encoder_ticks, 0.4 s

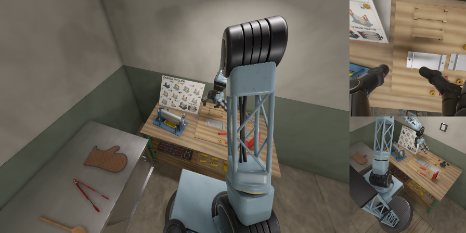R joints -29 36 -24 104 23 35 81, 744 142 1074, 15 0 -99, 2 -100 0, 63, tips 0 -52 176, 30 125 157, 0 34 178, -30 125 157. Torso joints 631. Base. Head 17 52. Camera 13 249 1775, 59 17 -79, 29 -96 1
1722,2457,1779,3235,2308,2450,2970,63,0,-52,176,30,125,157,0,34,178,-30,125,157,631,0,0,2048,2237,2636

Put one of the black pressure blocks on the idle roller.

1775,2522,1713,3179,2357,2450,3087,39,0,-34,176,30,124,157,0,27,178,-30,125,157,631,0,0,2048,2235,2635
